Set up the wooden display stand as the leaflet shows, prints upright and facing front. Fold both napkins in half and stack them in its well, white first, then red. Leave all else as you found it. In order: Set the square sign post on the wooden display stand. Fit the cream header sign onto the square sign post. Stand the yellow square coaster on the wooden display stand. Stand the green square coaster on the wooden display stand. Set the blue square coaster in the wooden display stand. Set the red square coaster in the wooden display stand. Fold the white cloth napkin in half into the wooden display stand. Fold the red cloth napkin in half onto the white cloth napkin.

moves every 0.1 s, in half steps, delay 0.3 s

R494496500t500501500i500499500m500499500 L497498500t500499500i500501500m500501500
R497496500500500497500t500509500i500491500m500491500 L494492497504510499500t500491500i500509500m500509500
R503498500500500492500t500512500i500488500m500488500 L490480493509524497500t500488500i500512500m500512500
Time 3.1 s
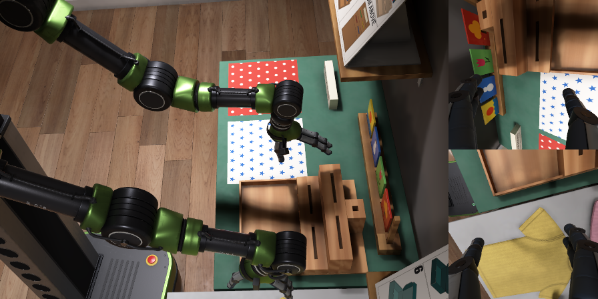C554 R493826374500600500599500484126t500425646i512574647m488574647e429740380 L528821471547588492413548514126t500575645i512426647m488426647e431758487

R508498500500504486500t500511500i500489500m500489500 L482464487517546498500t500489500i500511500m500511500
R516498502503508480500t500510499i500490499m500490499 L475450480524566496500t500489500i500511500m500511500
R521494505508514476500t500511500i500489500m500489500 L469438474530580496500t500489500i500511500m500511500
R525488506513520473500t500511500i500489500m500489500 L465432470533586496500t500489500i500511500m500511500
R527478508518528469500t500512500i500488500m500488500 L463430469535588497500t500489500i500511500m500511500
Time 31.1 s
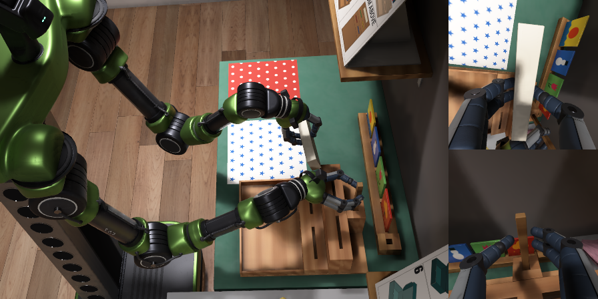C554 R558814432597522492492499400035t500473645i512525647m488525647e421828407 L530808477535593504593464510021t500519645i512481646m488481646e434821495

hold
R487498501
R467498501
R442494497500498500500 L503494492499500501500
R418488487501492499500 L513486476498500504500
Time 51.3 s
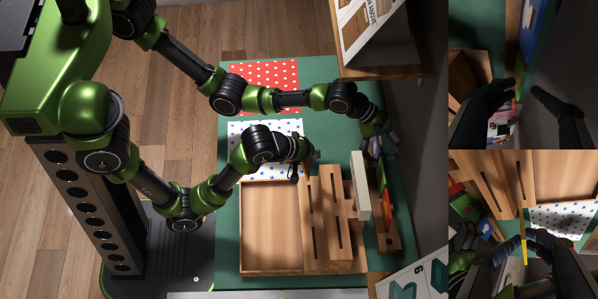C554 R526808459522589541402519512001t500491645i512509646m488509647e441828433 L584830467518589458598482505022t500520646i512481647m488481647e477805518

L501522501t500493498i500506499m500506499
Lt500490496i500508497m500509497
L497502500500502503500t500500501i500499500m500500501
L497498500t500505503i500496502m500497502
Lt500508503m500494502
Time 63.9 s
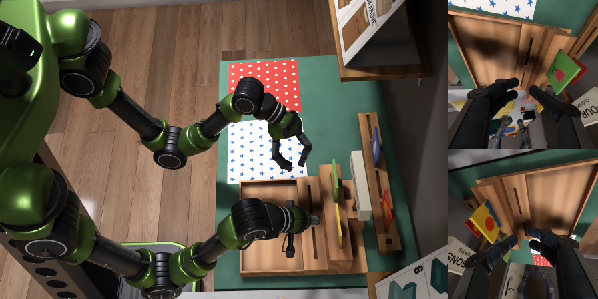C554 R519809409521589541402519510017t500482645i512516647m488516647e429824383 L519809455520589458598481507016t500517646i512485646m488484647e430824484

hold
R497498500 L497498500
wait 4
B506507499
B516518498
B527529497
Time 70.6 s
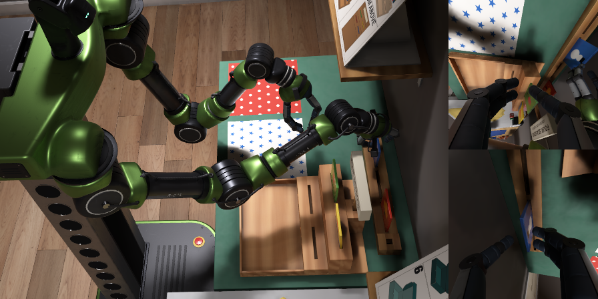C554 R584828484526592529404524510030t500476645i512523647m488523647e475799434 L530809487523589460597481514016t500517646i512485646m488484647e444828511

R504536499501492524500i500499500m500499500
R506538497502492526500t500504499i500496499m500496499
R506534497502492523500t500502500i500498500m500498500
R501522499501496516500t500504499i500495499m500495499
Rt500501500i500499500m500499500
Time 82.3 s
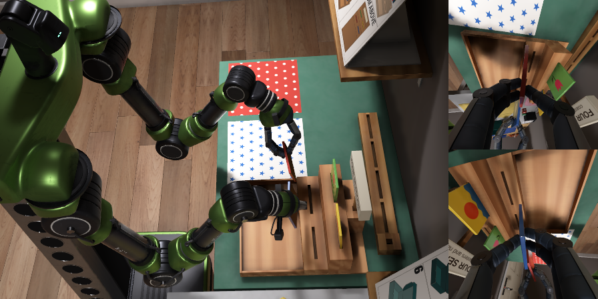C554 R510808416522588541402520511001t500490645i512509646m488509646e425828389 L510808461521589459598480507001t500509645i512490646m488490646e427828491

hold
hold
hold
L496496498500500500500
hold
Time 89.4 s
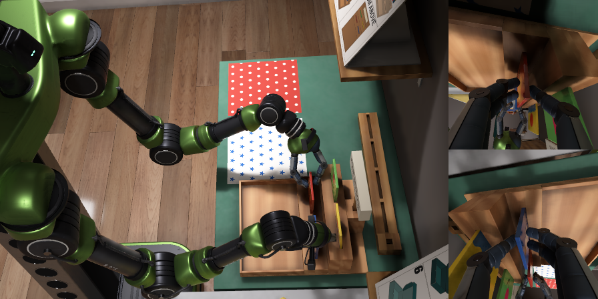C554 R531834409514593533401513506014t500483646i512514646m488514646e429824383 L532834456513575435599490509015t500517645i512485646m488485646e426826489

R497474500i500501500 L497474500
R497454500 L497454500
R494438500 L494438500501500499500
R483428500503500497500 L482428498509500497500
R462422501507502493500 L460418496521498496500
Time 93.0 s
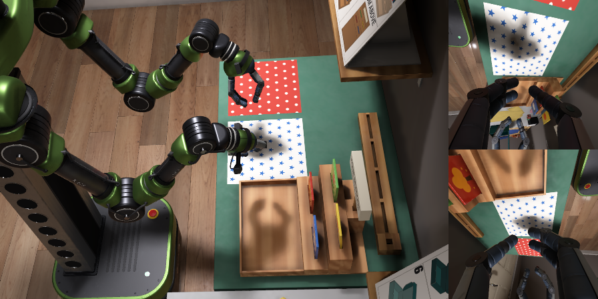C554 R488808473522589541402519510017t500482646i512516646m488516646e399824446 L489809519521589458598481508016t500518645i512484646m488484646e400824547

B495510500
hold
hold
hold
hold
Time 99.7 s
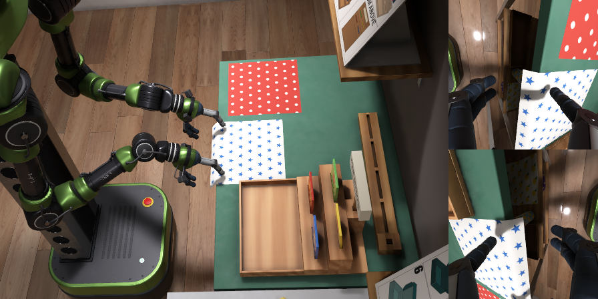C554 R454858480547588499412547502087t500448646i512552647m488552647e336831442 L455858528547588499588453499085t500552645i512449647m488449646e339832571

R520508500499498462500t500504500i500495500m500495500 L518508499501500463500t500495500i500505500m500505500
R518510499499498465500t500504500i500495500m500495500 L518512499499500465500t500495500i500505500m500505500
R517512500499498467500t500504500i500495500m500495500 L517512500499502467500t500495500i500505500m500505500
R514512500499498473500t500504500i500495500m500495500 L514512500499502470500t500495500i500505500m500505500
R510510502501500477500t500505500i500495500m500495500 L511510500499502476500t500495500i500505500m500505500
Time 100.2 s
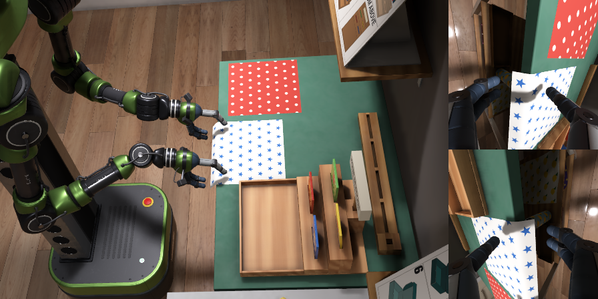C554 R458859480568573498427568501075t500453646i512545647m488545647e332830439 L459860528567574500574433499071t500545645i512456647m488457646e336831574

R507506502499500482500t500505500i500495500m500495500 L507508499499500482500t500495500i500505500m500505500
R506500500t500505500i500495500m500495500 L507502499t500495500i500505500m500505500
R504496502t500505500i500495500m500495500 L504496499500500494500t500495500i500505500m500505500
R503492500t500505500i500495500m500495500 L503490500t500495500i500505500m500505500
R500490500t500505500i500495500m500495500 L499490501t500495500i500505500m500505500
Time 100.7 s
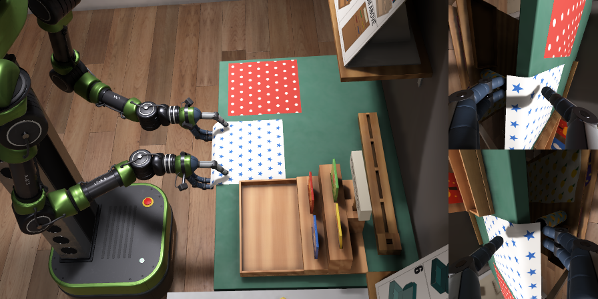C554 R461861480578562498438578501061t500460646i512538647m488538647e332830439 L462861528578563499563422499057t500538645i512463647m488464646e335831575

R497490500t500505500i500495500m500495500 L496490501t500495500i500505500m500505500
R493490501t500505500i500495500m500495500 L494490500t500495500i500505500m500505500
R489490500t500505500i500495500m500495500 L492490500t500495500i500505500m500505500
R487490501t500506500i500495500m500495500 L489490500t500495500i500505500m500505500
R486490500t500506500i500495500m500495500 L486490500t500495500i500505500m500505500
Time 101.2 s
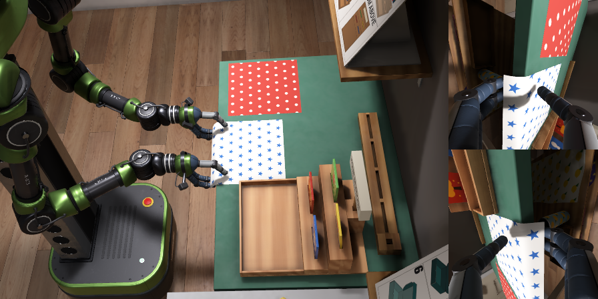C554 R461860480579562498438579501047t500467646i512531647m488531647e332830439 L462860528579562499562421499043t500530645i512469647m488471646e335830575

R486490500t500506500i500495500m500495500 L486490500t500495500i500505500m500505500
R487490498t500506500i500495500m500495500 L486490500t500495500i500505500m500505500
R489490500t500506500i500495500m500495500 L487490501t500495500i500505500m500505500
R489490500t500506500i500495500m500495500 L490490501t500495500i500505500m500505500
R490490501t500506500i500495500m500495500 L492490500t500495500i500505500m500505500
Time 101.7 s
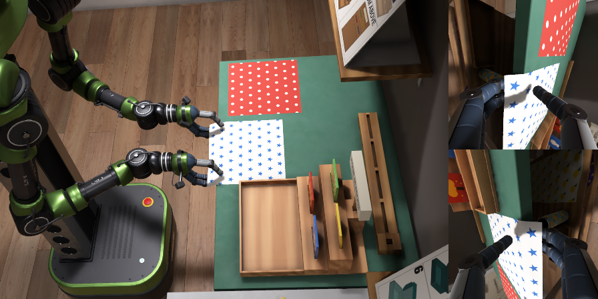C554 R459858480579562498438579501032t500475646i512524647m488524647e330829437 L460858528579562499562421499029t500523645i512476647m488478646e333830576

R492490500t500506500i500495500m500495500 L492490500t500495500i500505500m500505500
R493490501t500506500i500495500m500495500 Lt500495500i500505500m500505500
Rt500506500i500495500m500495500 L494494500t500495500i500505500m500505500
R494496500t500506500i500495500m500495500 L494496500t500495500i500505500m500505500
R494500500t500506500i500495500m500495500 L493498498t500495500i500506500m500505500
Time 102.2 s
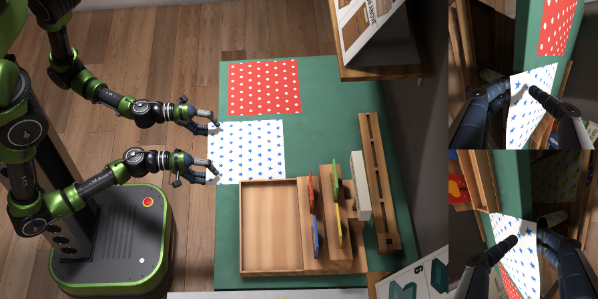C554 R457856480579562498438579501016t500484646i512517647m488517647e329829436 L458856528579562499562421499014t500516645i512483647m488485646e332829578

R493502501t500506500i500495500m500494500 L493502498t500495500i500506500m500505500
R494504503t500506500i500495500m500494500 Lt500495500i500506500m500505500
Rt500506500i500495500m500494500 L496504498t500495500i500506500m500505500
R497502503t500506500i500495500m500494500 L497502497t500495500i500506500m500505500
Ri500494500m500494500 Lt500494500i500506500m500505500
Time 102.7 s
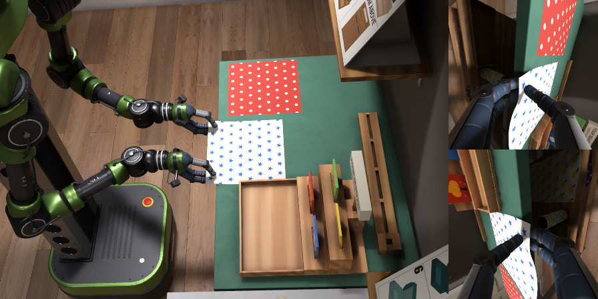C554 R456856480579562498438579501000t500493646i512510647m488510647e329829435 L457856528579562499562421499000t500508646i512491647m488491647e332829578

Rt500504499i500493499m500493499 Lt500498499i500507499m500507499
Rt500503499i500492499 Lt500495498i500506498m500505498
Rt500507496i500495497m500494497 Lt500489495i500510496m500509496
Rt500513494i500491496m500490496 Lt500483492i500513494m500512494
Rt500517491i500488494m500486494 Lt500482491i500513493m500513494
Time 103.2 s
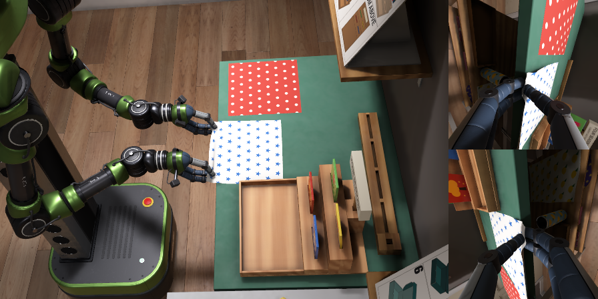C554 R456856481579562498438579501000t500494648i512506648m488506649e329829435 L457856527579562499562421499000t500508647i512495648m488494648e332829578

Rt500517491i500487494m500486493
R500496500 L500496500t500484492
R504482499501500507500 L504482502500500506500
R511460500501500516500 L510460502500500514500
R518436499501500524500 L518434502499498525500
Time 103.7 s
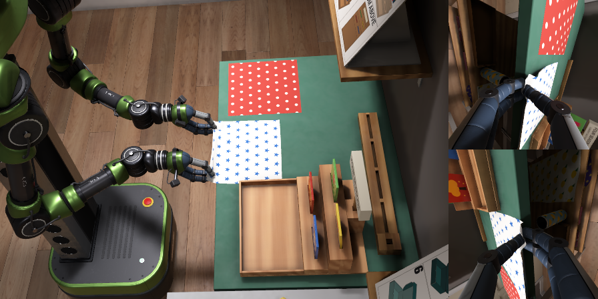C554 R456856481579562498438579501000t500496647i512506647m488505648e329829435 L457856527579562499562421499000t500506646i512495648m488495647e332829578

R524416499501500530500 L523414501499498531500
R525400501502500534500 L526400498498500535500
R524392502503500535500 L524392499499502537500
R520384503505500537500 L521386496496502537500
R517380503505498537500 L518380496496502537500
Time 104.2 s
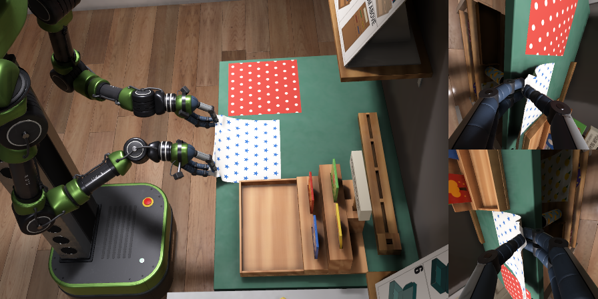C554 R460844480568573498427568503000t500496647i512506647m488505648e335831440 L460844528568573499573432501000t500506646i512495648m488495647e338831573

R516376502505500537500 L517376498495500535500
R516374502506500536500m500487494 L517374500495500535500
R517374500506502536500 L517374500495498535500
R517374500506502536500 L516376502495498535500
R514384500505502534500 L514384500496498534500
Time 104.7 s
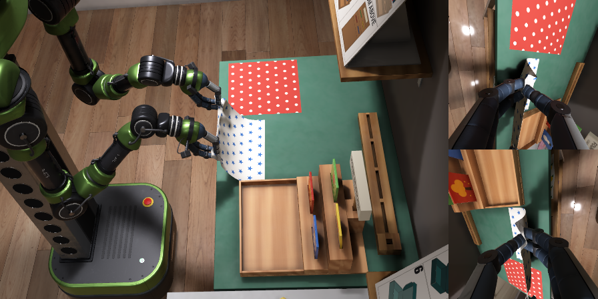C554 R463820481548588501412548506000t500496647i512505647m488505648e360834454 L465820527548588497588453503000t500506646i512495648m488495647e362833558

R513396499505502531500 L513398502496498531500
R507418499504502524500 L508418500497498525500
R504438499504502518500 L504438502497498517500
R501458499 L501458501497500511500
R500472500501502507500 L501472501498500507500
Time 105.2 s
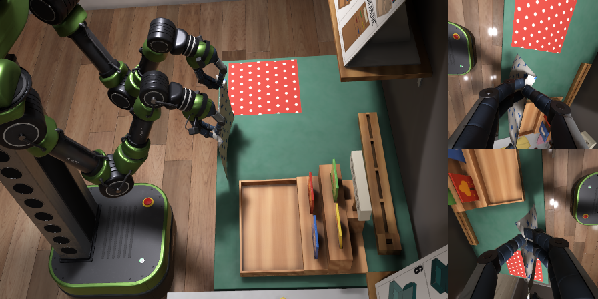C554 R467798481528596505404527508000t500496647i512505647m488505647e394824465 L468799527527596494596473505000t500506646i512495648m488495647e395824546

R500480500501500504500 L501480501500500506500
R500488500501500504500
R500492500 L500492500
hold
hold
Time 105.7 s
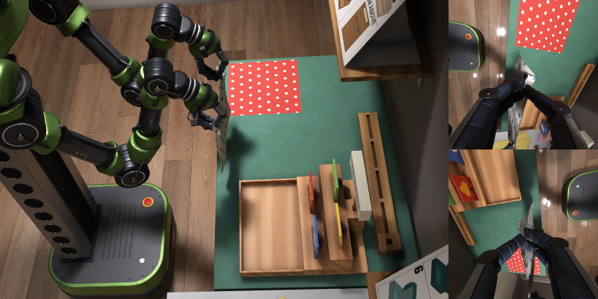C554 R467792481522597506403521509000t500496647i512505647m488505647e402819467 L468792527521598494598479505000t500506646i512495648m488495647e403819544

L497498500
hold
hold
hold
B500498500
B500492500
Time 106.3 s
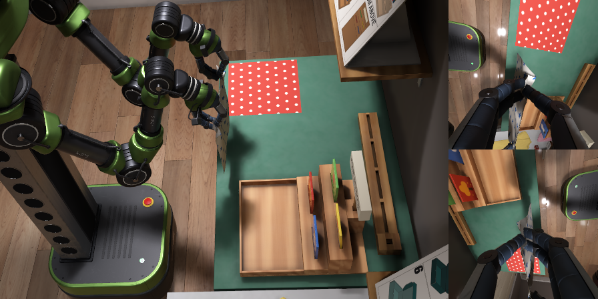C554 R467792481521598506403521509000t500496647i512505647m488505647e403819467 L468792527521598494598480505000t500506646i512495647m488495647e404818543

B500482500
B500470500
B500458500
B500448500
B500441500
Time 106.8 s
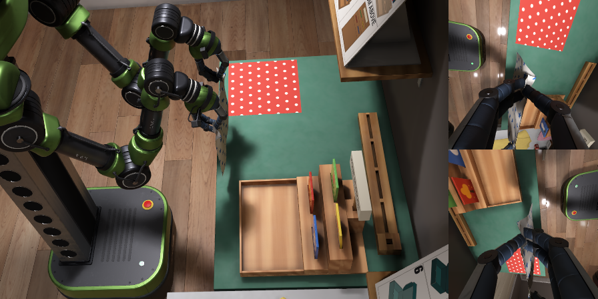C554 R467792475521598506403521509000t500496647i512505647m488505647e403819460 L468792522521598493598480506000t500506646i512495647m488495647e404818536

B500437499
B500434499
B500434500
B500437500
B500442500
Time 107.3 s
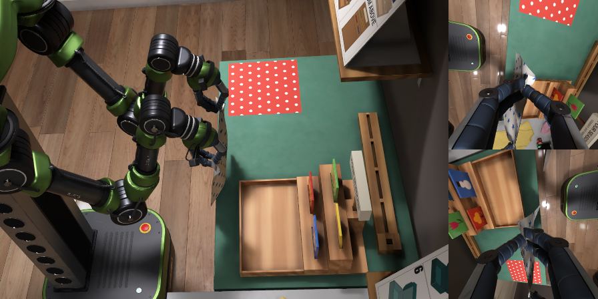C554 R467792442521598506403521509000t500496647i512505647m488505647e402819429 L468792489521598494598479505000t500506646i512495647m488495647e403818505

B500449500
B500458500
B500469499
B500481500
hold
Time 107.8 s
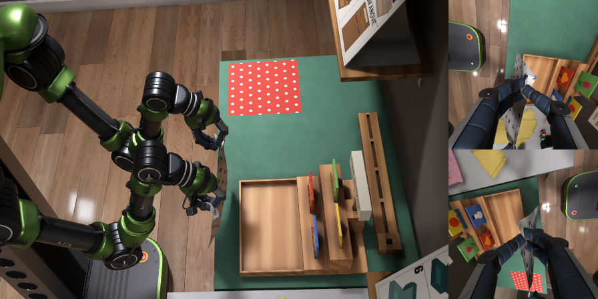C554 R466792412521598507403520509000t500496647i512505647m488505647e402819400 L468792459521598494598479505000t500506646i512495647m488495647e403818476

hold
hold
hold
hold
hold
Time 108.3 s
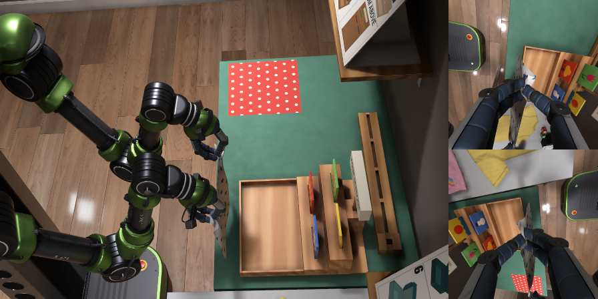C554 R466792409521598506403521509000t500496647i512505647m488505647e402819395 L468792456521598493598480505000t500506646i512495647m488495647e403818471

hold
hold
hold
hold
R500516506498498504500 L497516506500500503500
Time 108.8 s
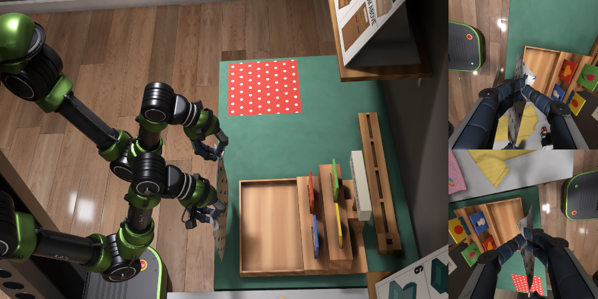C554 R466792408521598506403521509000t500496647i512505647m488505647e402819395 L468792455521598494598479505000t500506646i512495647m488495647e403818471

R507530507497496506500 L504530510501500507500
R531536509496496507500 L525536512
R556530507497498506500 L554530510501500507500
R578522503497498506500 L575520506501500504500
R588516502 L588514502501500504500
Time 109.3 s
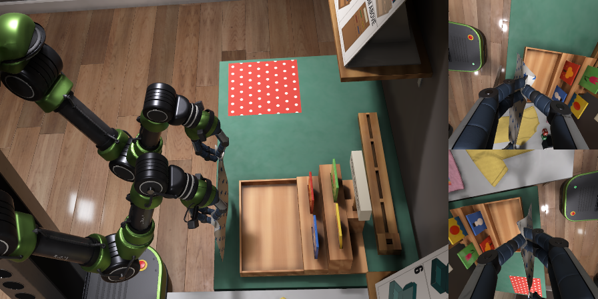C554 R468795409518598505402518507000t500496647i512505647m488505647e401819395 L469796456518598494598482505000t500506646i512495647m488495647e402819473

R591512499498498504500 L591512499
R591512499 L591512499501502501500
R588516499500500503500 L589518501501502501500
R588524499500500503500 L586524501501502504500
R585532499498498504500 L585532502501500504500
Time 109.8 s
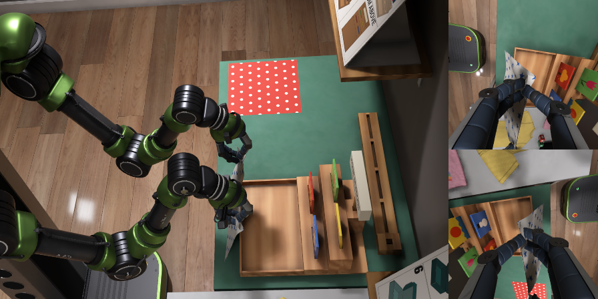C554 R485800410514599504401514506000t500496647i512505647m488505647e408815395 L486800457515599495599486505000t500506646i512495647m488495647e409815474

R582538499498498504500 L581538500501500504500
R576542499 L576540499501502504500
R568540499500500503500 L568538499
R554532498499500501500 L555532500501502501500
R541524500499500501500 L540526501501500501500
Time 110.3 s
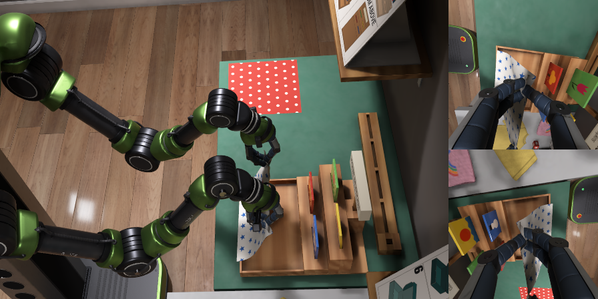C554 R503806410511599503401511505000t500496647i512505647m488505647e415809394 L503806457511599496599489504000t500506646i512495647m488495647e416809474

R527516499 L527518502
R518510499 L517512500
R510506499500498500500 L511506500500500500500
R507504499 L507502499
hold
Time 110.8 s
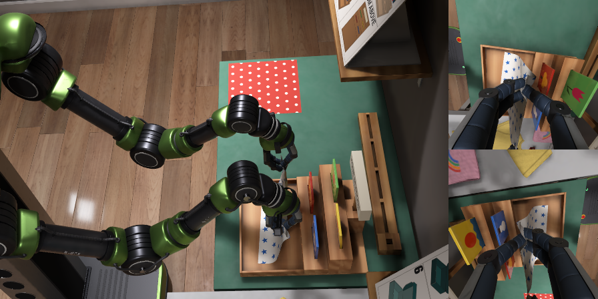C554 R511812410509600503401509505000t500496647i512505647m488505647e418806394 L512812457509600497600491503000t500506646i512495647m488495647e419806474

L500500500
hold
hold
hold
hold
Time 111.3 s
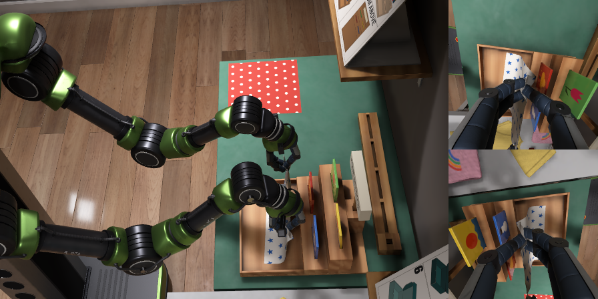C554 R513812409509600503400509504000t500496647i512505647m488505647e419806393 L513812456509600497600491503000t500506646i512495647m488495647e420806474

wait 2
R486486500500502500500 L484486501
R473472501 L473472501
R459456500501502501500 L459456500
R452450499503502500500 L453448500
R448448497 L448448500497500500500
R445454497 L445452500
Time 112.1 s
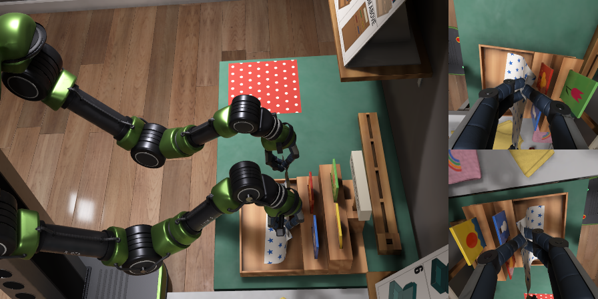C554 R510810410509600503401509505000t500496647i512505647m488505647e418806394 L511810456509600497600491503000t500506646i512495647m488495647e419806474

R443460499501502501500 L443462502499498501500
R442468500 L442470500
R442478500 L442478500
R443484502 L445484500
R448490500 L450490500
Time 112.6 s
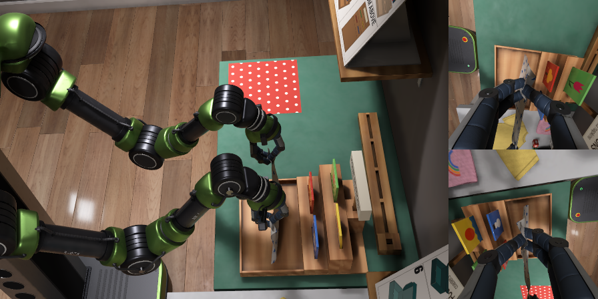C554 R500801409509599504401509506000t500496647i512505647m488505647e417808394 L500801457509599495600491503000t500506646i512495647m488495647e418808473

R456492500 L456492500
R466496499500502500500 L466496499
R475498499 L476496501
R483496500 L483496500
L487498501
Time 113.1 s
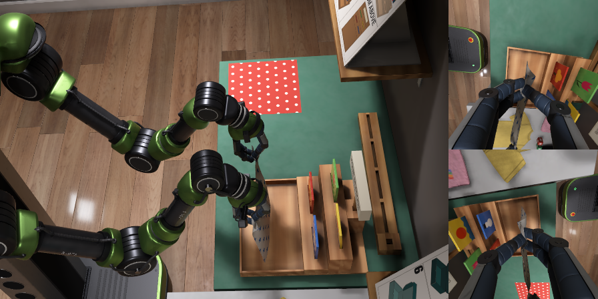C554 R490798410509599504401509507000t500496647i512505647m488505647e413811395 L490798457509600496600491504000t500506646i512495647m488495647e414811473

R494498500
hold
hold
hold
R497498500
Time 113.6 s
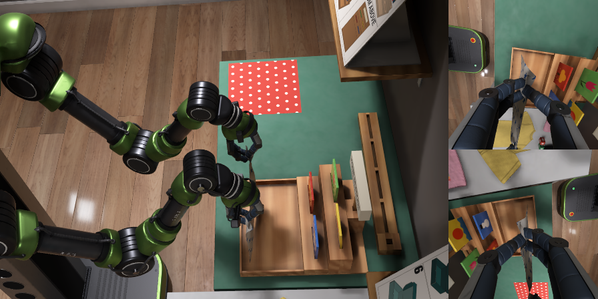C554 R487798410509599504401509507000t500496647i512505647m488505647e412811395 L488798457509600496600491504000t500506646i512495647m488495647e413811473

R499500499 L500500500
R507510499500498500500 L503510500
R517520498 L511520500
R530530499499498501500 L521530499
R540536498 L534534498
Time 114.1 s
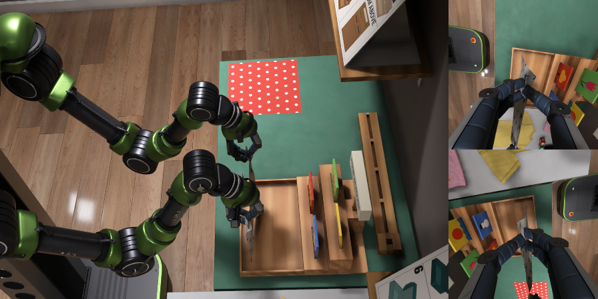C554 R487798410509599504401509507000t500496647i512505647m488505647e412811395 L488798457509600496600492504000t500506646i512495647m488495647e413811473

R550538500497498500500 L547538500
R555540500499498499500 L558540500
R558540500 L562540501501502499500
R557538498499498499500 L561538500
R548532498 L550532500
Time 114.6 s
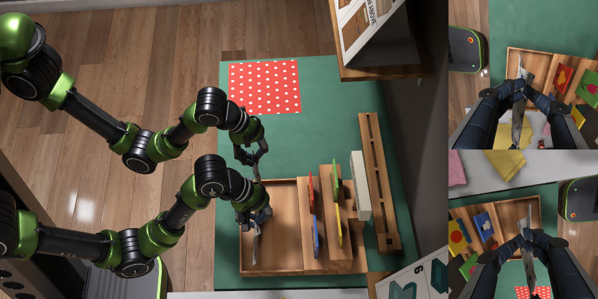C554 R495805409508600503400508506000t500496647i512505647m488505647e413811394 L494805456508600496600492504000t500506646i512495647m488495647e413812474

R538524499 L538524499
R525518501 L527516499
R517512500 L520510500
R510508499 L511506500
L507504502
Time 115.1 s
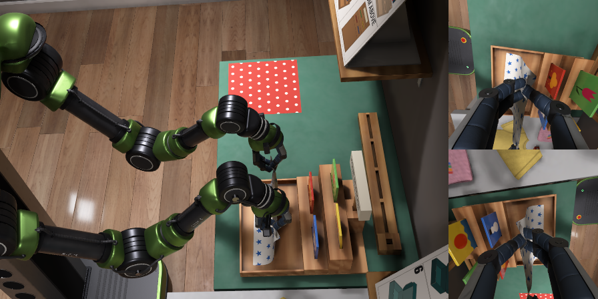C554 R505812409508600503400508505000t500496647i512505647m488505647e415809393 L505812456508600496600492503000t500506646i512495647m488495647e416810474

R503500500
hold
hold
hold
hold
